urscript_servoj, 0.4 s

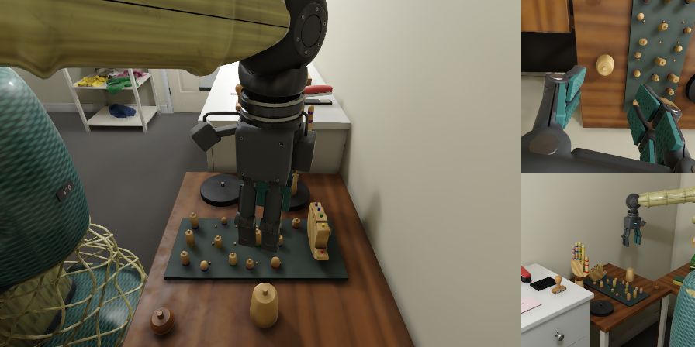R joints 150 40 40 102 -49 -81 54, 689 -263 244, 0 0 -100, 27 96 0, 66. Torso joints 417. Base. Camera 674 -526 506, 2 81 -58, 100 -1 2
servoj([2.6223, 0.7007, 0.6975, 1.7827, -0.8585, -1.4125, 0.9456])
rq_move(105)
set_torso([0.417])
set_base([0.000, 0.000, 0.0000])

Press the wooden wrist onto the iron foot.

servoj([2.5845, 0.6725, 0.5573, 1.8748, -0.9014, -1.2031, 1.3820])
set_base([0.000, 0.000, -0.0001])
